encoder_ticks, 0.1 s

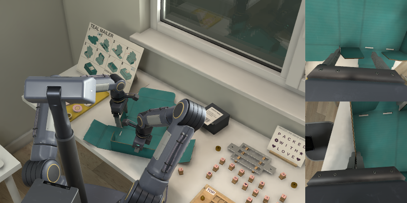R joints 3 36 24 114 -36 37 -44, 411 -59 54, 5 24 -97, 100 0 5, 3. L joints -1 56 24 71 -40 65 -54, 579 73 61, 2 -7 -100, -100 0 -2, 93. Torso joints 404. Base. Camera -648 -436 1343, 72 21 -66, 28 -96 0
2081,2458,2325,3346,1639,2469,1546,3,2040,2687,2325,2855,1593,2793,1429,93,404,0,0,2048

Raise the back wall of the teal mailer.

2076,2469,2314,3347,1629,2455,1558,0,2039,2654,2330,2897,1605,2802,1445,84,403,0,0,2048
